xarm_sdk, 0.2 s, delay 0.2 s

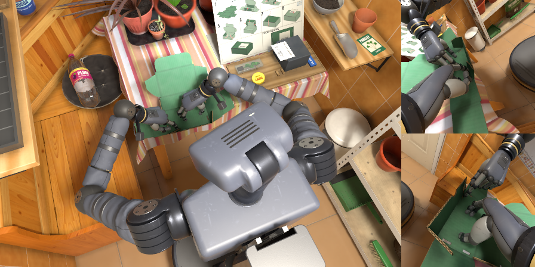R 497 -38 778, 1 0 -100, 7 100 0, 52, tips 15 14 125, 24 80 126, 6 81 125, -10 40 66, -22 39 59. L 477 109 786, 0 3 -100, 0 100 3, 0, tips 33 -78 94, 28 -111 121, 6 -40 64, -10 -38 59, -22 -37 55. Base. Camera -84 161 1880, 40 -16 -90, -38 -93 0
right.set_servo_cartesian([497.1, -37.7, 777.5, 179.8, 0.4, 176.0])
right.set_gripper_position(462)
right.move_thumb(15.0, 13.6, 124.6)
right.move_index(23.6, 80.2, 125.8)
right.move_middle(6.4, 81.3, 125.2)
right.move_ring(-9.8, 40.3, 65.9)
right.move_little(-21.6, 39.1, 59.3)
left.set_servo_cartesian([476.8, 108.6, 786.2, 178.0, 0.0, 179.9])
left.set_gripper_position(0)
left.move_thumb(33.0, -78.4, 94.3)
left.move_index(28.0, -111.5, 120.8)
left.move_middle(5.7, -40.1, 64.4)
left.move_ring(-10.0, -37.7, 58.8)
left.move_little(-22.1, -37.3, 54.5)
base.move(0.0, 0.0, 0.0)

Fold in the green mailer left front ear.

right.set_servo_cartesian([496.3, -39.4, 768.6, 179.9, 0.1, 175.9])
right.set_gripper_position(470)
right.move_thumb(16.8, 12.6, 124.8)
right.move_index(24.5, 80.4, 125.8)
right.move_middle(6.4, 80.8, 125.2)
right.move_little(-21.3, 39.0, 59.3)
left.set_servo_cartesian([484.7, 131.4, 785.6, 185.7, 0.3, 188.4])
left.move_thumb(33.4, -77.6, 93.9)
left.move_index(29.2, -111.0, 120.6)
left.move_middle(5.7, -40.1, 64.3)
left.move_ring(-10.1, -37.7, 58.8)
left.move_little(-21.8, -37.2, 55.3)
